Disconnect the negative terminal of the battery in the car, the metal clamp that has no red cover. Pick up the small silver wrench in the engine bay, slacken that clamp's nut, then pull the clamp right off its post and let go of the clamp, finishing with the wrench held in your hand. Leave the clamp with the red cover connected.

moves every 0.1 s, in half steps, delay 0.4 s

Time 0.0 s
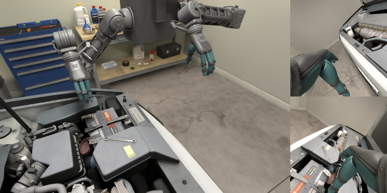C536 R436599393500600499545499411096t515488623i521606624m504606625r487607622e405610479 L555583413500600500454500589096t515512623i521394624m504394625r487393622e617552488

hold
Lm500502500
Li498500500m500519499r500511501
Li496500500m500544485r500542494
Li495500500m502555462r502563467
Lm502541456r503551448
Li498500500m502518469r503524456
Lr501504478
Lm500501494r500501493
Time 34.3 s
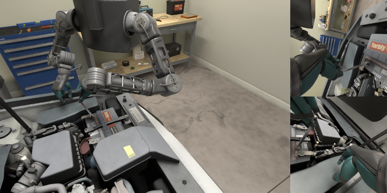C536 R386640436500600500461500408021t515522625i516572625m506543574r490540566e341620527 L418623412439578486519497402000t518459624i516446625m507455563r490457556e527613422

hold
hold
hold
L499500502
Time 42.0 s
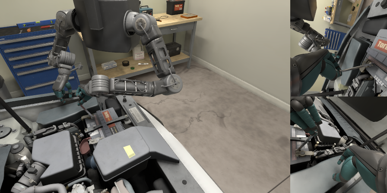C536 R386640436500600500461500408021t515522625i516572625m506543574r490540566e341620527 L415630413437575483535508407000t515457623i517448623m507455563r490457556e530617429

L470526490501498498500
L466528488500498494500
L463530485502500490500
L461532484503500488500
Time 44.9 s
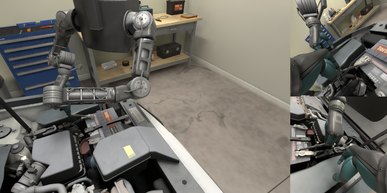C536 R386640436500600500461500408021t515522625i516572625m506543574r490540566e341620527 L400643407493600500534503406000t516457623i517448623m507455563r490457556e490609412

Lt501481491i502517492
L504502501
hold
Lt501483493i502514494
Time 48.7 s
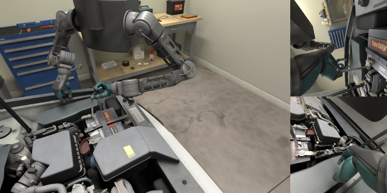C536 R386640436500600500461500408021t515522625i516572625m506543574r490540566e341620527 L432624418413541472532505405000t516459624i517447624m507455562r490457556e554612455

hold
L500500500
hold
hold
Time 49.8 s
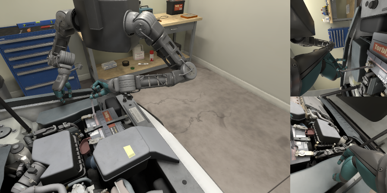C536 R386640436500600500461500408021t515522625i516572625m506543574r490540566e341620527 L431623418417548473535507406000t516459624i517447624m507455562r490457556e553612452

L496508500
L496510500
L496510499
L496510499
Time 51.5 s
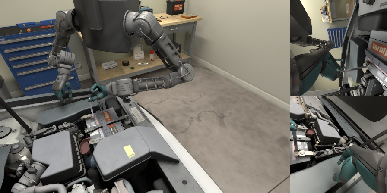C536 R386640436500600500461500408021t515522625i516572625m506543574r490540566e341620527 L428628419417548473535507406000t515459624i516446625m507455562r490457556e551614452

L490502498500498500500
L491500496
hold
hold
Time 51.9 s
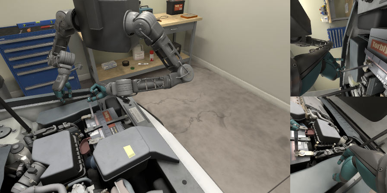C536 R386640436500600500461500408021t515522625i516572625m506543574r490540566e341620527 L427628418416546472534506406000t515459624i516446625m507455562r490457556e550615453

hold
L494502498500500500500t503485494i502513495m500500502r500501501
L493502497t504475487i504523488
L491502496t505470484i506526485m500500501
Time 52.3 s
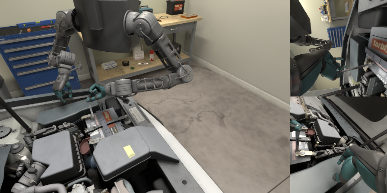C536 R386640436500600500461500408021t515522625i516572625m506543574r490540566e341620527 L426628418416546471535506407000t516459624i516447625m507455562r490457556e549616452

L489502496t506470484i506527485r500499500
L487504495m500500499r500499499
L484504496500500500500
L481504494
L478504491
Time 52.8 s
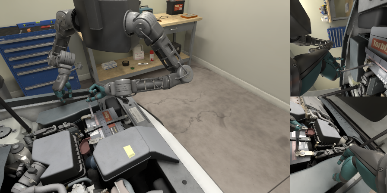C536 R386640436500600500461500408021t515522625i516572625m506543574r490540566e341620527 L426628418416547472535506406000t515458623i517449623m507455564r490458557e549616452

L476506490500498500500t504470484
L472506489501498498500
L466506488501500492500
L459506484503500486500
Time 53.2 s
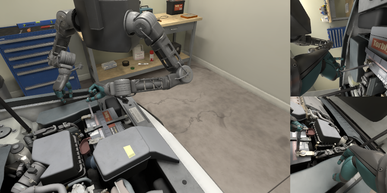C536 R387640436500600500461500408021t515522625i516572625m506543574r490540566e341620527 L425628418416547472534506406000t515458623i517449623m507455563r490457556e548616451

L454508481504500480500
L450510480506502474500
L449512477507502471500
L447514477508502469500
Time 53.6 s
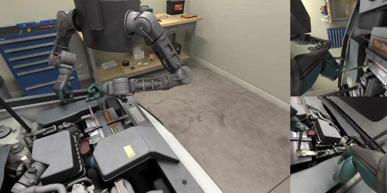C536 R387640437500600500461500408021t515522625i516572625m506543574r490540566e341620527 L424628418418551473534506406000t515458623i517449623m507455563r490457556e546617449

L449516477509502467500
L451518478510504465500
L452522479510504465500
L454524479509502467500
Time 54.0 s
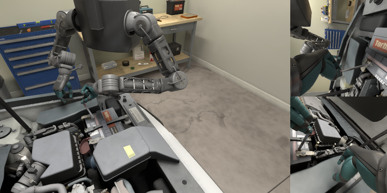C536 R387640436500600500461500408021t515522625i516572625m506543574r490540566e341620527 L418629415429567477534504406000t515458623i517449623m507455563r490457556e538617438

L458526481509500467500
L461528484509500467500
L464530483510500465500
L464534483510500465500
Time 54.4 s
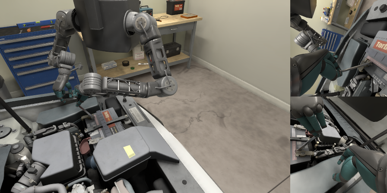C536 R386640436500600500461500408021t515522625i516572625m506543574r490540566e341620527 L412631413447583485532504405000t516458623i517449623m507455563r490457556e523617425

L467536485510500465500
L471536486510500465500
L473538487510500465500
L474540490510500465500
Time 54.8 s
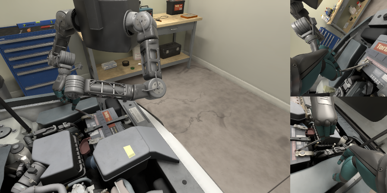C536 R386640436500600500461500408021t515522625i516572625m506543574r490540566e341620527 L405636410471595493533503406000t516458623i517449623m507455563r490457556e505614416

L478542491510500465500e434472487
L481540493509500467500e438466484
L486538492507500473500e448468485
L487540495506500479500e457476494
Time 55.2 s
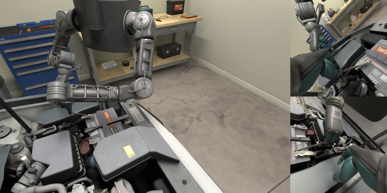C536 R386640436500600500461500408021t515522625i516572625m506543574r490540566e341620527 L400642408494600500534502406000t516458623i517449623m507455563r490457556e490610412

L494530500503500488500
hold
L501510503
hold
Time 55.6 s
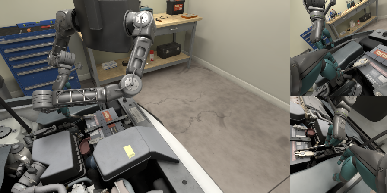C536 R386640436500600500461500408021t515522625i516572625m506543574r490540566e341620527 L398646407512599506534501406000t516459623i517450623m507455563r490457556e481604410

L503508503t502473487i504522488
L506502502498500506500t501478490i503517491
L509494504498500510500t501482493i503513494e530500489
L507482503497500514500t500485494i501511495e533490481
L506476500496500511500t498486495i499509496e528488483
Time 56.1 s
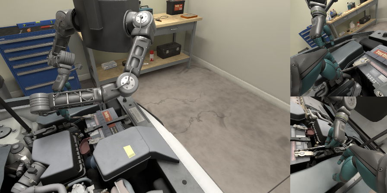C536 R386639436500600500461500408021t515522625i516572625m506543574r490540566e341620527 L398648407516599507534501406000t516459623i517450623m507455563r490457556e478602409

L501474496496500509500t495487495i496507497
L490466494498502510500t499491497i500505498
L497454492494502519500t501492497
L517448496491500529500i501505498
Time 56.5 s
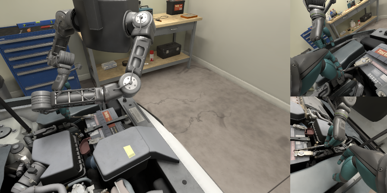C536 R385639436500600500461500408021t515522625i516572625m506543574r490540566e341620527 L397646407510599505534502406000t521460624i522450624m507455563r490457556e482602407

L537452504490500535500t503493498
L541460510490500537500e586528511
L542466515490500537500e587530520
L542468515490500535500
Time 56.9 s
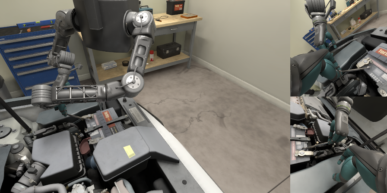C536 R385639436500600500461500408021t515522625i516572625m506543574r490540566e341620527 L397637405498600501533501406000t515459623i517448624m507455563r490457556e489601405

L546470514490500535500
L546472514490500537500
L546482519490500537500
L548490521490500535500
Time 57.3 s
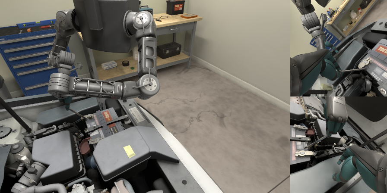C536 R386639436500600500461500408021t515522625i516572625m506543574r490540566e341620527 L404629407472596493533502406000t515459624i517448624m507455563r490457556e507606408

L550496520490500535500
L550498520490500537500
L548500519488500534500
L542500519490500530500
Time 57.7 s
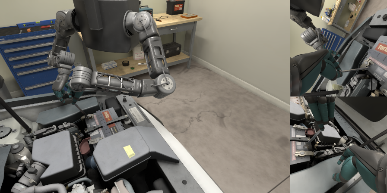C536 R386639436500600500461500408021t515522625i516572625m506543574r490540566e341620527 L413624410449585485532503405000t515459624i517448624m507455563r490457556e526608416

L532500513493500523500
L520502508496500516500
L509500504497500507500
L502500501
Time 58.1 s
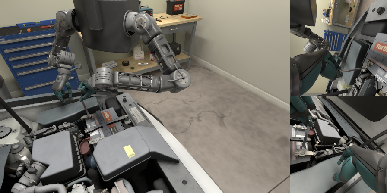C536 R386640436500600500461500408021t515522625i516572625m506543574r490540566e341620527 L422623415431569479532503405000t515459624i517448624m507455563r490457556e545607428

hold
hold
hold
hold
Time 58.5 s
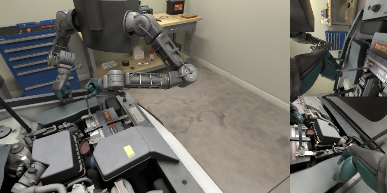C536 R386640436500600500461500408021t515522625i516572625m506543574r490540566e341620527 L425622416424561477532503405000t515459624i517448624m507455563r490457556e550606432

hold
L498500499503498493500
L499500497506494485500
L499500497507492483500
L499500497507492483500t503493498
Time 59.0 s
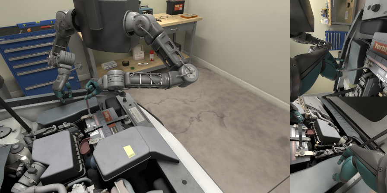C536 R386640436500600500461500408021t515522625i516572625m506543574r490540566e341620527 L425622416424561477531503405000t515459624i517448624m507455563r490457556e550606432

L501500498504496489500
hold
hold
L500500500
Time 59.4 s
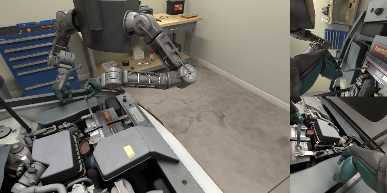C536 R386640436500600500461500408021t515522625i516572625m506543574r490540566e341620527 L425623416432570476536504407000t516459624i517448624m507455563r490457556e547605429

hold
hold
hold
hold
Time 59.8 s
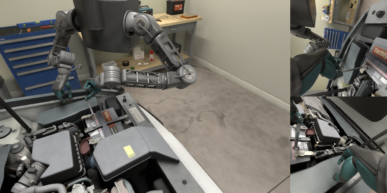C536 R386640436500600500461500408021t515522625i516572625m506543574r490540566e341620527 L426623415434571477537504407000t516460624i517448624m507455563r490457556e547605428

L500502500
L501506498
L499510497
L498512499
L497510501
L497510501
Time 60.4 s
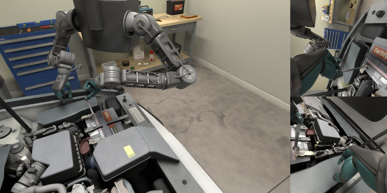C536 R386640436500600500461500408021t515522625i516572625m506543574r490540566e341620527 L425623415434571477537504407000t517460624i517448624m507455563r490457556e547605428

L498512499
L496512499
L496510500
L496510500
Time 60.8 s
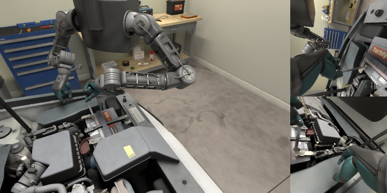C536 R386640436500600500461500408021t515522625i516572625m506543574r490540566e341620527 L425626415434571477537504407000t517460624i517448624m507455563r490457556e546606429

L498508499
L500506500
hold
hold
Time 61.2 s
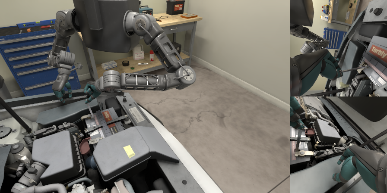C536 R386640436500600500461500408021t515522625i516572625m506543574r490540566e341620527 L424628415434571477537504407000t516460624i517448624m507455563r490457556e546607429

L488506497503500493500t503487495i501509497
L475508492504500484500t503483493i502513495
L463508490507502477500
L461508491509502471500
L457512489510504470500t504484493
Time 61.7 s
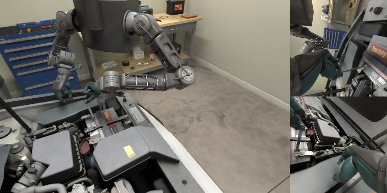C536 R386640436500600500461500408021t515522625i516572625m506543574r490540566e341620527 L424628415434572477537504407000t516459624i517448624m507455563r490457556e545607429

L455514488510504470500
L457518489510504470500
L459520490509504471500
L461522489509504471500
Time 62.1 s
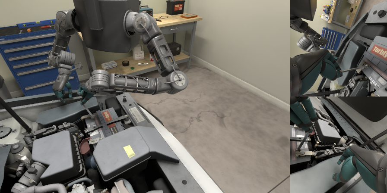C536 R386640436500600500461500408021t515522625i516572625m506543574r490540566e341620527 L417629413448584483536503407000t516459624i517449624m507455563r490457556e531610420

L461524489510502470500
L463526490512502466500
L466528488512500464500
L468528489512500464500
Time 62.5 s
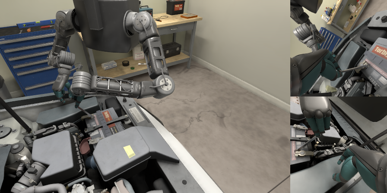C536 R386640436500600500461500408021t515522625i516572625m506543574r490540566e341620527 L410632411463592489534503406000t516459623i517449624m507455563r490457556e518609414

L470530490510500463500
L471532491510500465500
L473534491508500469500e429472493
L479536494508500475500e443470492
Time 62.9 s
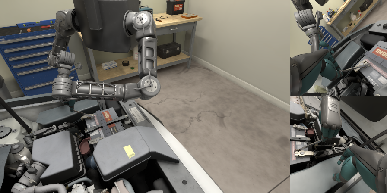C536 R386640436500600500461500408021t515522625i516572625m506543574r490540566e341620527 L404637409486599498534503406000t516459623i517448624m507455563r490457556e502607409

L481536493506500481500e449476497
L483538495505500483500
L484540498505500483500
L488540497505500483500
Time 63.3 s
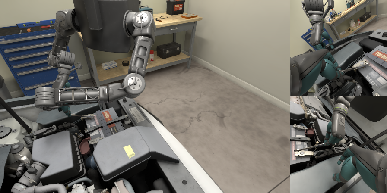C536 R386639436500600500461500408021t515522625i516572625m506543574r490540566e341620527 L399645407512599506534502406000t516459623i517449624m507455563r490457556e482601406

L491540496504500484500
L494534500503500486500
L496526500503500488500e466484510
L498514499
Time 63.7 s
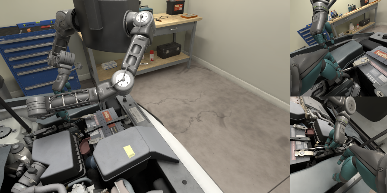C536 R386640436500600500461500408021t515522625i516572625m506543574r490540566e341620527 L396652406525596510534501406000t516459624i517448624m507455563r490457556e471598409

L501506498
hold
Li502513494
hold
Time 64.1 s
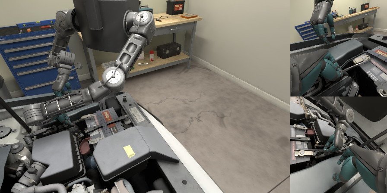C536 R386639436500600500461500408021t515522625i516572625m506543574r490540566e341620527 L396658406533594512534501406000t517459624i517448624m507455563r490457556e464595411

L498498499
L493494497499500502500t503484494e497490497
L485486494499500504500e493480491
L480478490497500507500e493474484
L484456485495500513500e520472471
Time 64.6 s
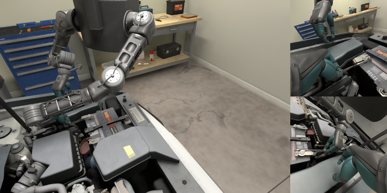C536 R386640436500600500461500408021t515522625i516572625m506543574r490540566e341620527 L396658406533594512534500406000t517459624i517448624m507455563r490457556e464595411

L499436482494500521500e551480460
L522420478493500527500e586490453
R503500499 L544418477492498531500e609496453
R509502495499496502500 L568424476490500530500
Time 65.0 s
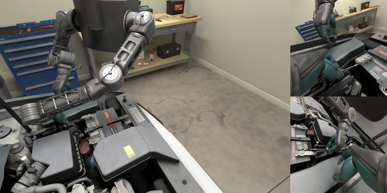C536 R386639436500600500461500408021t515522625i516572625m506543574r490540566e341620527 L392653404528596510534500406000t517460624i517448624m507455563r490457556e464591408

R519504490500488504500 L583434475491500529500
R536508480501478507500 L590440474491500529500
R550508473501470509500 L593440473489500528500t501485495i502512495
R559510466500464511500 L593440473489500528500
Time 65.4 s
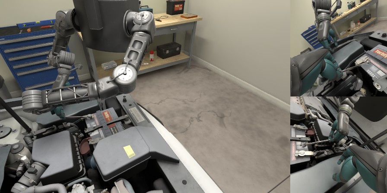C536 R386639436500600500461500408021t515522625i516572625m506543574r490540566e341620527 L397639400510599505535501406000t517460624i517448624m507455563r490457556e478589401

R559512466499462513500 L592440475489500528500
R557514465499462513500e511506446 L590442474491500529500
R555516466500464511500e509504450 L590444474489500528500
R548522466501466509500e510502454 L586446474490500526500
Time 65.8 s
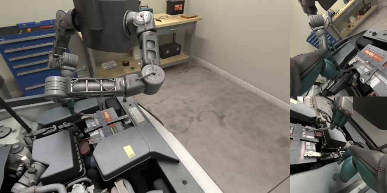C536 R395641431493600500481499402021t515522625i516572625m506543574r490540566e344623519 L417625394487599495534499406000t517460624i517448624m507455563r490457556e512588398

R544526466499470508500 L579450476490500524500
R539528468499472508500 L559462483494500519500
R533528470500476506500 L537476489496500511500
R522522477500482504500 L517490494498500506500
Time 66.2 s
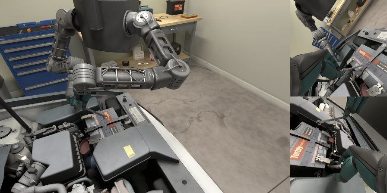C536 R405644425486599498503498400021t515522625i516572625m506543574r490540566e346623510 L433614389470595487535498406000t517459624i517448624m507455563r490457556e530585402

R514514486500488504500
R507506494499494502500 L500500500
L498500499501500498500
hold
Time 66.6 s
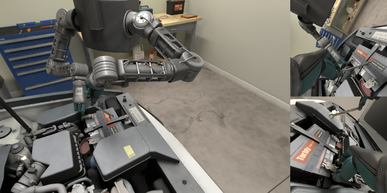C536 R412650418481598495522499402021t515522625i516572625m506543574r490540566e349624503 L443607386459590483535498406000t517459624i517448624m507455563r490457556e545581408

hold
R500500500
hold
hold
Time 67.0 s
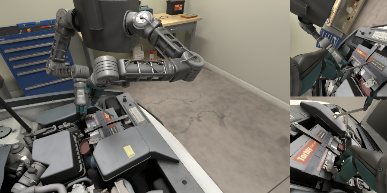C536 R414651417480598494526499403021t515522625i516572625m506543574r490540566e349624501 L444607385459590483535498406000t517459624i517448624m507455563r490457556e546580408

R502510501
R503520503500498500500
R503530503
R501534503
R502528501
R500518500
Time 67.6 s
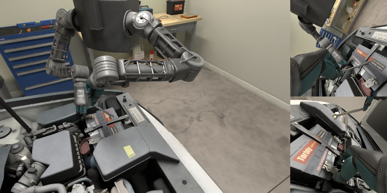C536 R414652417480598494526499403021t515522625i516572625m506543574r490540566e349624502 L444607385459590483535498406000t517459624i517448624m507455563r490457556e545580408

R500510500
R500504500
hold
Rt500506500i499495500
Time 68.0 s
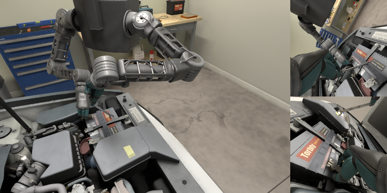C536 R414658417480598494527499404021t515522625i516572625m506543574r490540566e350624504 L444607385459590483535498406000t517459624i517448624m507455563r490457556e545580408

hold
Rt500506500i500495500
Rt500505500i500494500
Rt500505500i500494500
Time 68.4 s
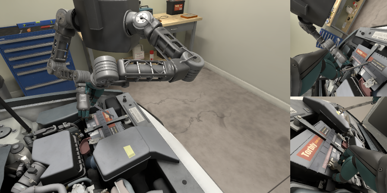C536 R414659417480598494527499404021t515522625i516572625m506543574r490540566e350625504 L444607385459590483535498406000t517459624i517448624m507455563r490457556e545580408

Rt500504500i500494500
Rt500505500i501494500
Rt500505500i501494500
Rt500505500i501494500
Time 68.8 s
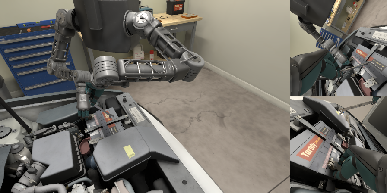C536 R414659417480598494527499404009t515530625i515564626m506543574r490540566e350625504 L444607385459590483535498406000t517459624i517448624m507455563r490457556e545580408

Rt500506498i501493498r500500499
Rt501518493i503482492m500500497r500500497
Rt503528487i505472486
Rt504531485i506470484m500500497r500500497 Lt500485494i502513494
